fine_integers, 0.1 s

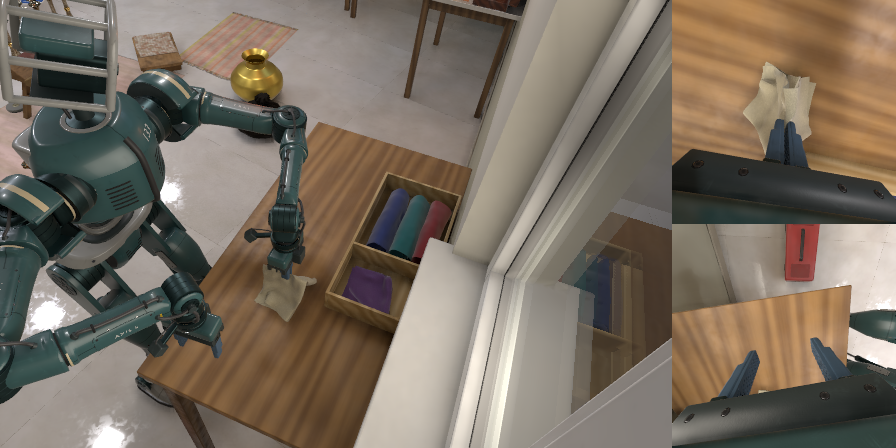R 402 -230 149, 0 0 -100, -100 -9 0, 72. L 471 45 105, 1 -1 -100, -3 100 -1, 3. Base. Camera 793 -562 1102, -21 62 -76, 92 38 6
40168,-23023,14930,23147,-21217,75,7181,47062,4501,10500,-545,31347,-138,311,0,0,0

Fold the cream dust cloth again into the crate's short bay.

40164,-23020,14905,23146,-21215,75,7181,47209,4474,12100,-546,31399,-28,347,24,-4,-1
